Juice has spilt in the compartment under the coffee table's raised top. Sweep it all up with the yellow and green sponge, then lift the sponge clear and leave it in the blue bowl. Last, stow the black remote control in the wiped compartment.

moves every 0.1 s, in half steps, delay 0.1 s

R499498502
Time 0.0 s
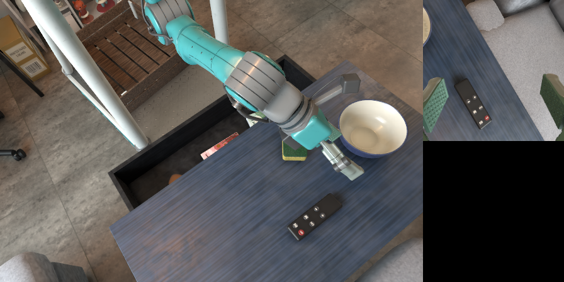C562 R546633308570567474506458409096

R498502507487492505500
R496510516467478515500
R495518522452468522500
R494522526445464528500
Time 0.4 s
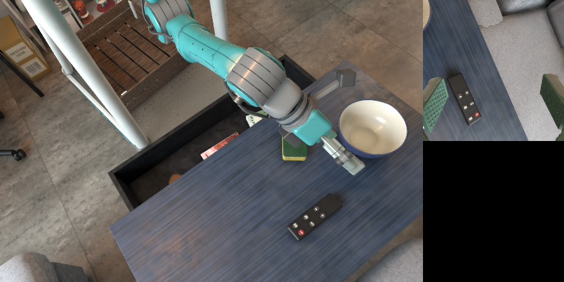C562 R545635310567567469523441422096

R495524528442460533500
R492524527443458535500
R492524527445458535500
R493524529445460537500
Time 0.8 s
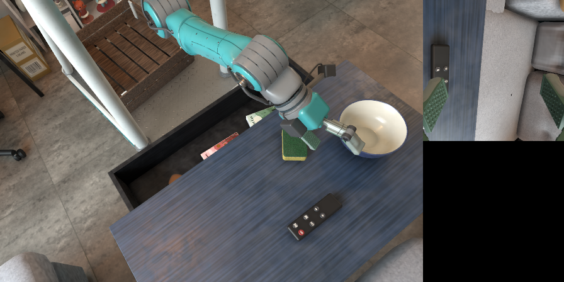C562 R544641316561569460559427465096

R495524528446460540500
R493522529449458542500
R493522529451458543500
R493524529454458545500
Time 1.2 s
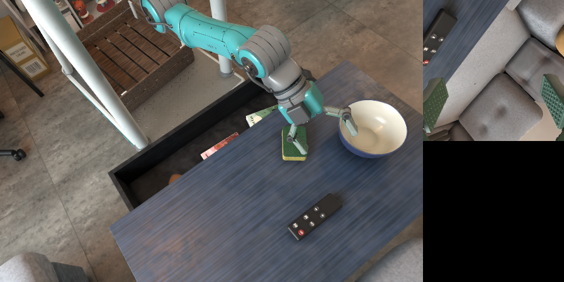C562 R542647322553569450583446515096

R492524527454458547500
R494524526454458547500
R493524529457458550500
R493524529459458552500
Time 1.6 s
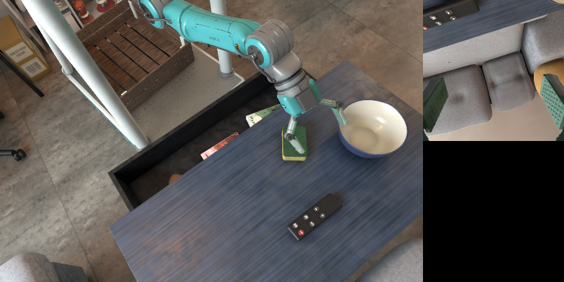C562 R541653328545568442584490554096

R493524529462458553500
R492524527464460553500
R492522527464460554500
R493524529467458558500
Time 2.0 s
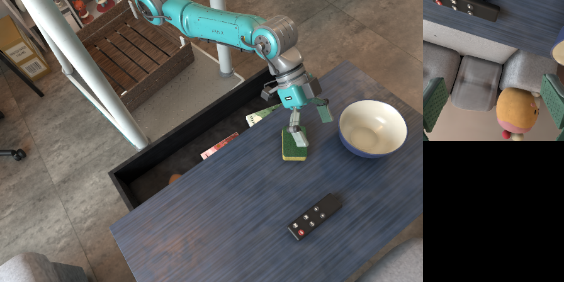C562 R540658334536568436557539573096

R495524528470458559500
R492522527472460559500
R493524529472460559500
R493524529474460560500
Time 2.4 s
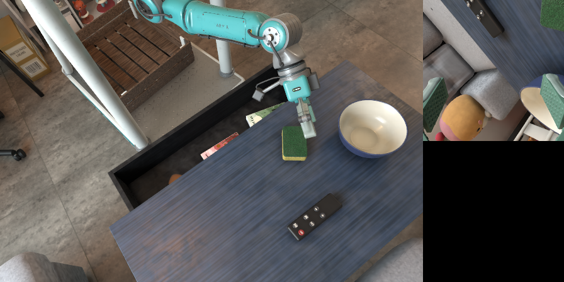C562 R538664340526567430507571570096

R492522527477462564500
R492522527479464563500
R492522527481464565500
R495524528484462566500
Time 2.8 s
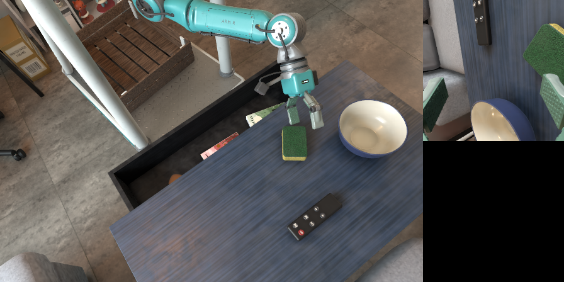C562 R537670346515565425453571552096

R494522526484464566500
R492522527486466567500
R492522527491466568500
R492522527491468568500
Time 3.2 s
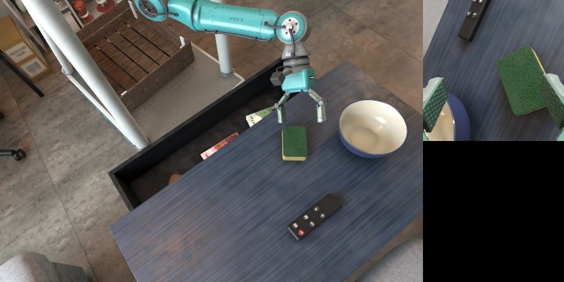C562 R536675352503561421412539527096

R494522524493470562500
R495518522495476555500
R495510514497484538500
R497502505
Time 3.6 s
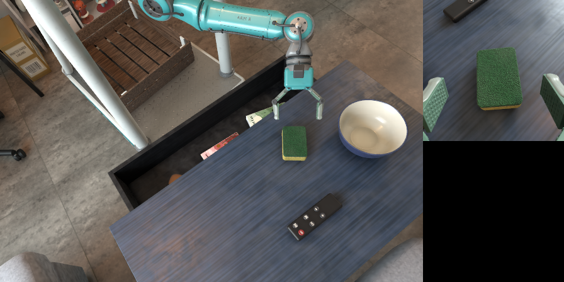C562 R535679356493557418400501509096

hold
hold
hold
hold
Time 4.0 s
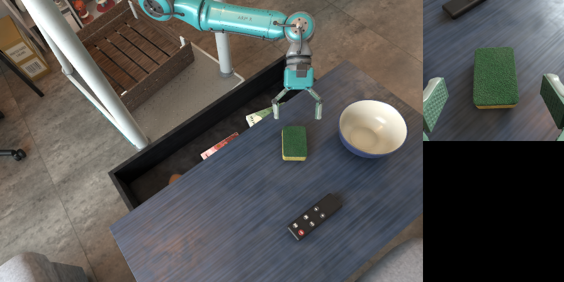C562 R535679356493557418400500508096

R499496502
hold
R498496500
hold
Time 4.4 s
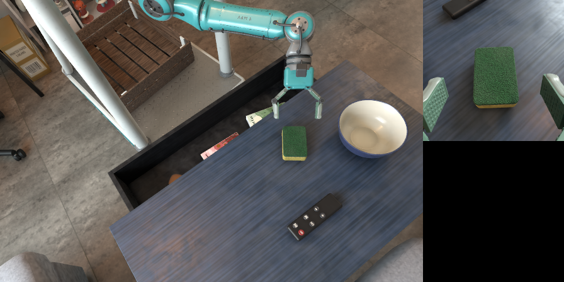C562 R535679356493557418400500508096

hold
R500502498
R498522486
R495542472
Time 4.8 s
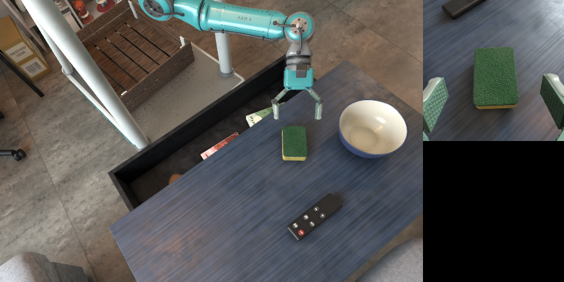C562 R535681355493557418400500509096

R493552465
R493552465
R495540472
R498526482
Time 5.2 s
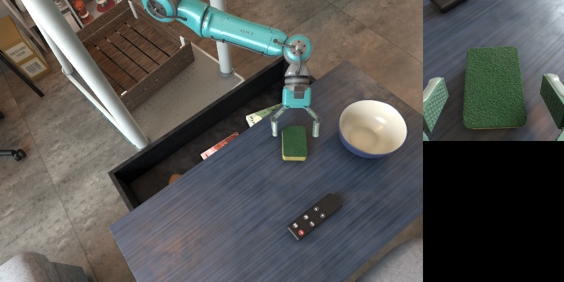C562 R534692347493557418400500509096

R498514492
hold
hold
R498496500500500502460
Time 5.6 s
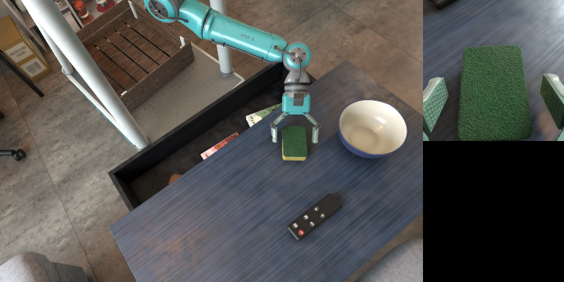C562 R533694346493557418400500509096

R498496500500500502460
R500498500500500500460
hold
R498498500500500500460
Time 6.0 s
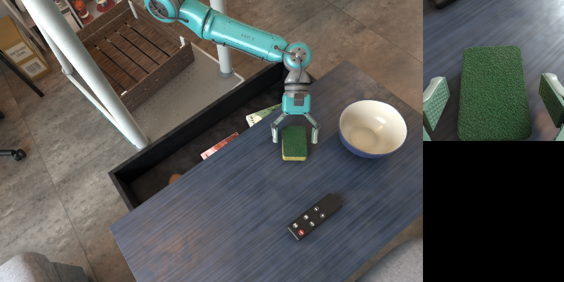C562 R533694346493557418400500509080

R498496500500500500461
hold
hold
hold
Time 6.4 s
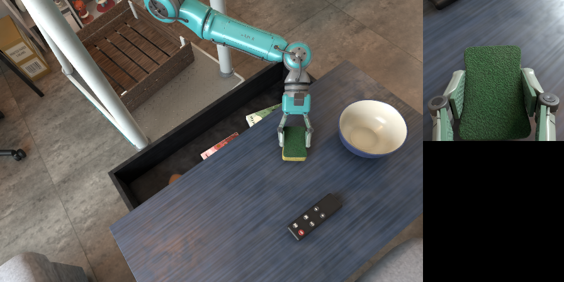C562 R533694346493557418400500508053

hold
hold
hold
hold
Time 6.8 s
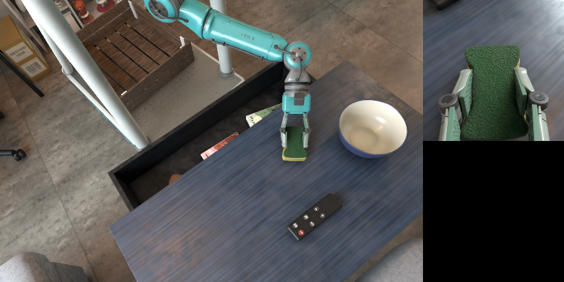C562 R533694346493557418400500508043

hold
R468484510501502498500
R437470518501504496500
R415466524500506494497
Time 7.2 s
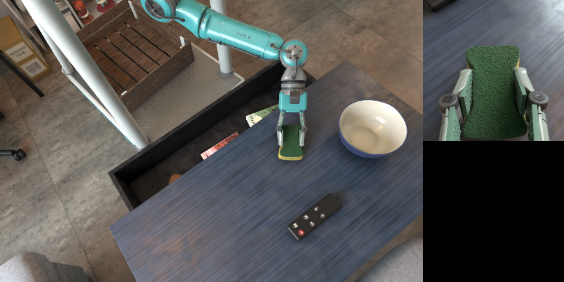C562 R527691348493558419400501510042

R404468528500506494496
R398476530503508495508
R396484529501508496500
R396494529501508496500
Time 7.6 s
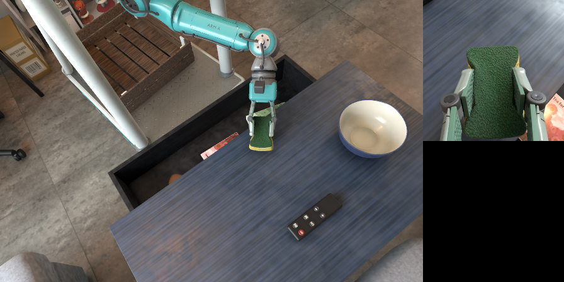C562 R506686355491560420401505515040

R396502529503510495500
R397510526503510495500
R396518522503510497500
R399530515504510499500
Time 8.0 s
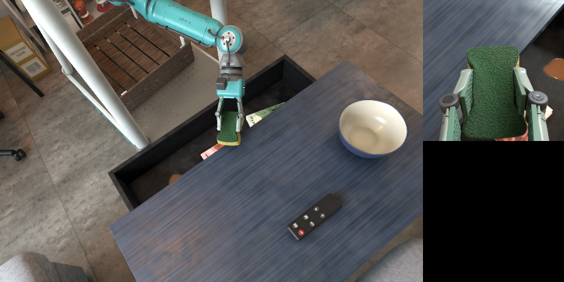C562 R483688360488563423403508522042

R405542508506510499500
R414558495508510498500
R424568484508510500500
R434574475508510500500
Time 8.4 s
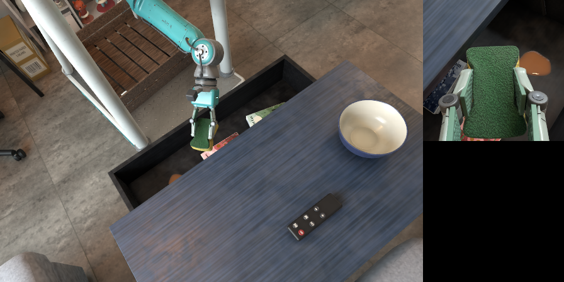C562 R464701359483567428405508529042

R440578468508510500500
R445582462508510500500
R449582461510508499500
R450582459511508501500
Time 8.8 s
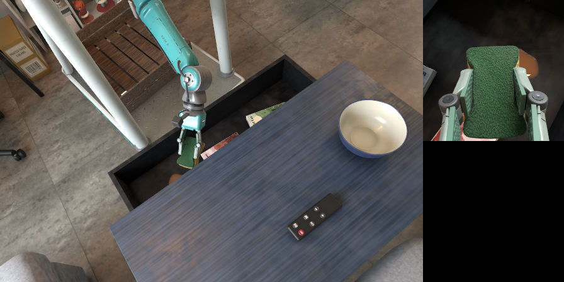C562 R451719351479572434407506536042

R452582458511510501500
R454582456511510501500
R456582457511508501500
R462576464511508501500
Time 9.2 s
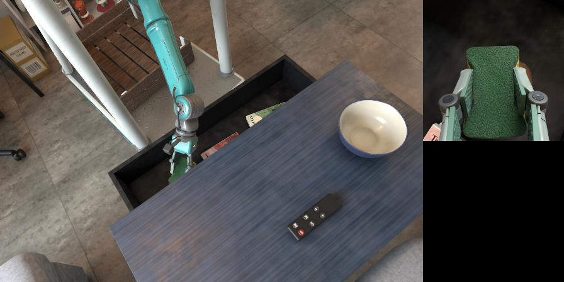C562 R441738342474577441410502543042

R471568476508508500500
R488548493504504501500
R502528508
R504514509
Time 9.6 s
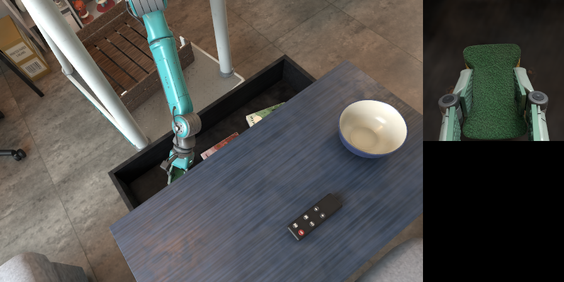C562 R437749340471578445411500546042

hold
hold
hold
R508502490
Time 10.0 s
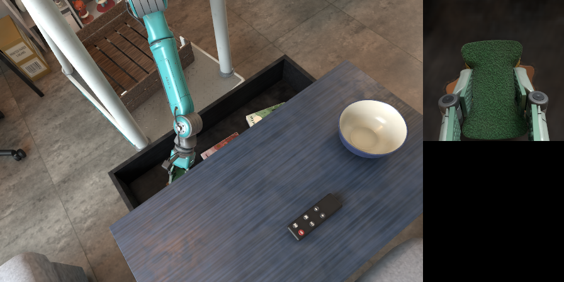C562 R437750340471578445411500546042

R516502482
R526500479
R531500484
R529500499
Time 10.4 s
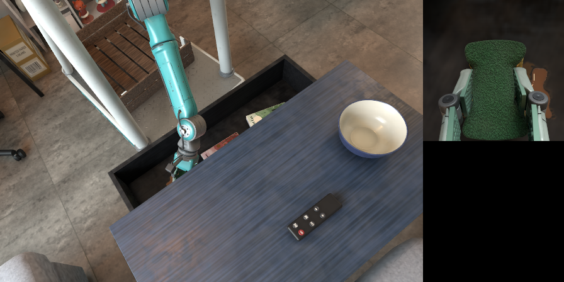C562 R442750337471578445411499546042

R520500514
R502500522
R484500527
R474500527
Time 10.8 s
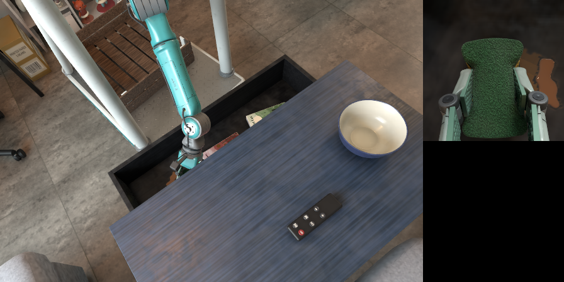C562 R443750341471578445411500546042

R469500522
R466502519
R463502518
R462500514
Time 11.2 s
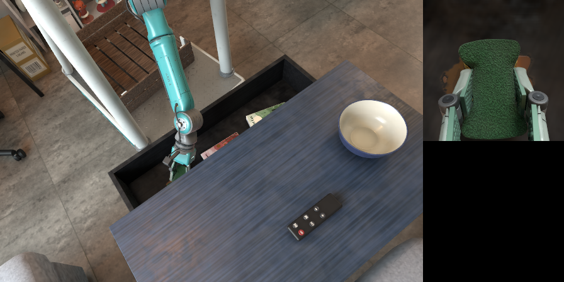C562 R436750344472578445411500546042

R465500507
R471500493
R482500480
R499500473
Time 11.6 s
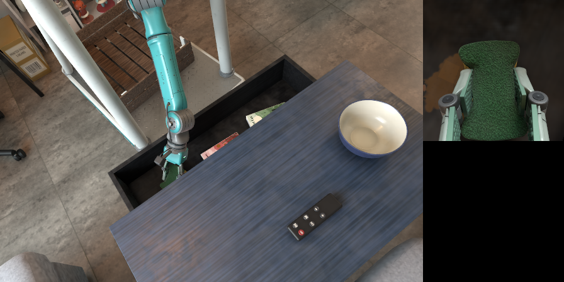C562 R431750343472579445411500546042

R515500471
R526500473
R531500476
R532500481
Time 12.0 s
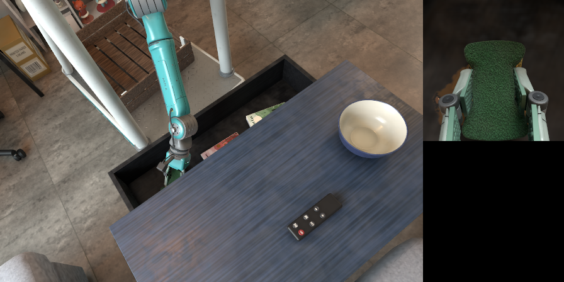C562 R435750338471578445411499546042

R535500483
R536500487
R535500493
R530500505
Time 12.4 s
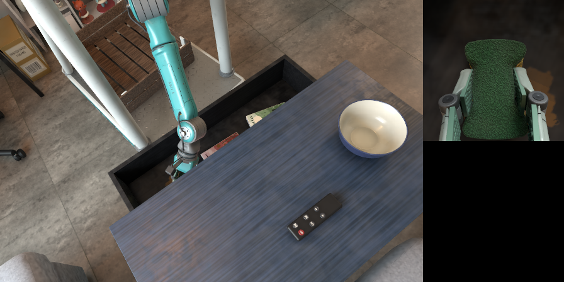C562 R442750336471578445411499546042

R522500515
R512500515
hold
hold
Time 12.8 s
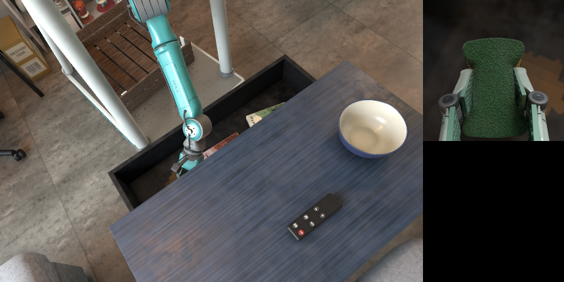C562 R445750338471578445411500546042

hold
R515472519500498498500
R530442538497494497500
R539424548495492497500
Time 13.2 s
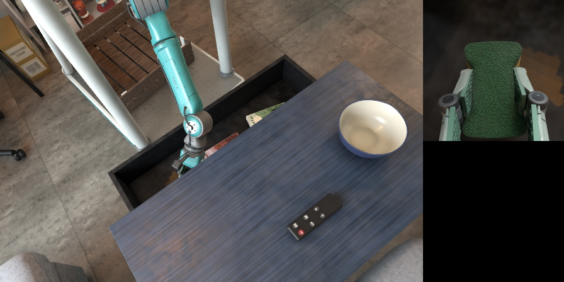C562 R448744342473578444410501544042

R543414549495492497500
R546410552496492499500
R548410552496492499500
R550412549495492497500
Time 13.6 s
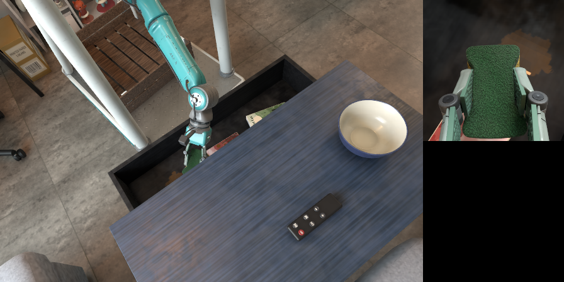C562 R458726353477576440408503539042

R552412549495492497500
R557412545496492499500
R560412542496492499500
R565414537496490499500
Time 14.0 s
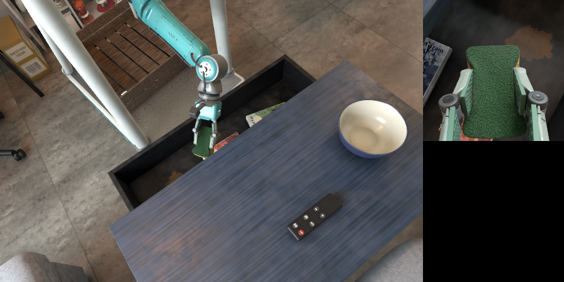C562 R470707363481574436406505534042

R571418529498490499500
R580424521498490499500
R588428513498490499500
R594436503500492498500
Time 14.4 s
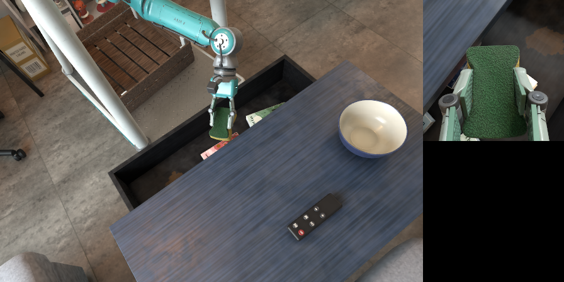C562 R487691368486573433404507527042

R598442496501490498500
R601448491501490498500
R602456487502490500500
R603462484502490500500
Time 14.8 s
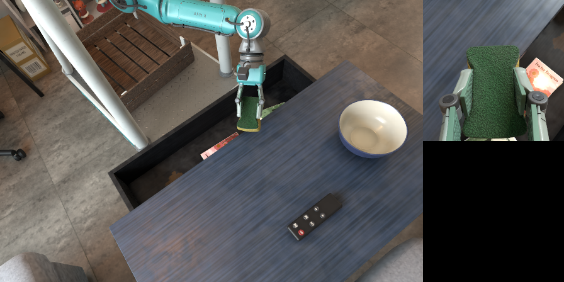C562 R509680366492574433402507520042

R603464482502490500500
R602468480502492500500
R604472480504492501500
R604474478504490501500
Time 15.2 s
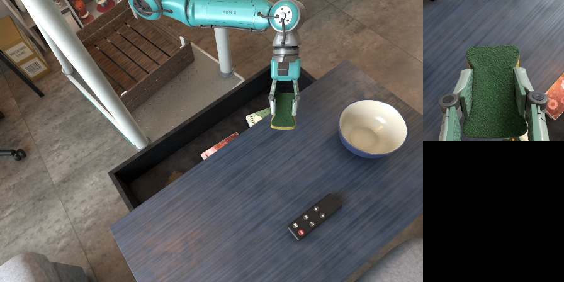C562 R532674361495575434401506514042

R603474476504490501500
R603476476505490503500
R604478478507492502500
R604484478507492502500
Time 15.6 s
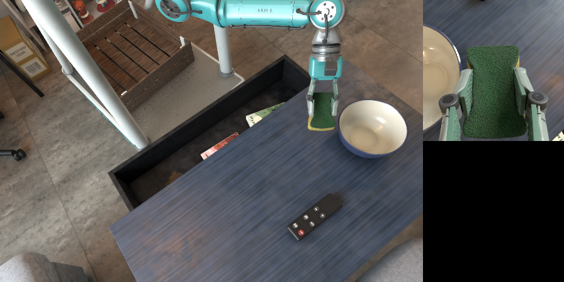C562 R555669356498577437400503507042

R603492476507492502500
R593510476507492502500
R576522481507492502500
R541516492
